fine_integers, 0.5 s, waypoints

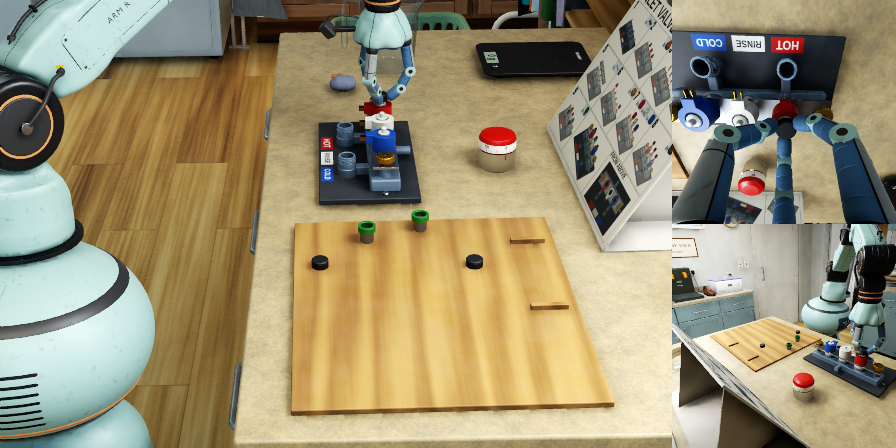R 420 -498 966, 0 0 -100, 88 -47 1, 18, tips 0 -16 146, 18 10 146, -12 7 145. Base. Camera -1283 -414 1697, 87 0 -50, -1 -100 -2
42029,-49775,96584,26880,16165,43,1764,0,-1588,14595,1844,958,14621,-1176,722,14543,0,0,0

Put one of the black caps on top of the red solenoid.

42016,-49754,96042,26863,16155,36,322,100,-389,13996,163,-89,13645,110,118,13948,22,2,-1
